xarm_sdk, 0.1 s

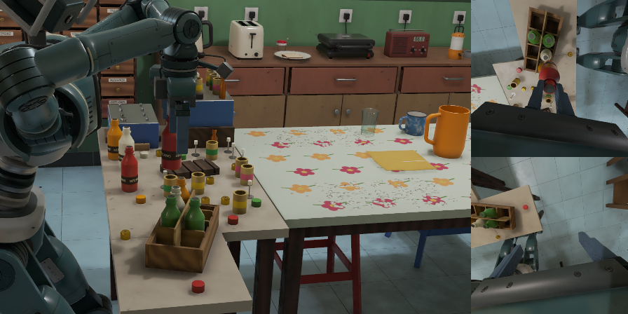R 306 -371 428, 0 0 -100, 0 -100 0, 110. L 343 56 341, -1 1 -100, -95 32 1, 23. Base. Camera 157 -1558 838, 20 91 -35, 98 -20 5
right.set_servo_cartesian([305.8, -370.7, 428.5, 180.0, 0.0, 0.0])
right.set_gripper_position(850)
left.set_servo_cartesian([343.3, 56.3, 340.6, 179.2, 0.4, -108.8])
left.set_gripper_position(177)
base.move(0.0, 0.0, 0.0)

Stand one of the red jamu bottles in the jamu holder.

right.set_servo_cartesian([305.9, -370.9, 428.7, 180.0, 0.0, 0.0])
left.set_servo_cartesian([337.1, 1.9, 336.5, 179.4, 0.1, -108.8])
left.set_gripper_position(0)
base.move(-0.1, 0.0, 0.0)
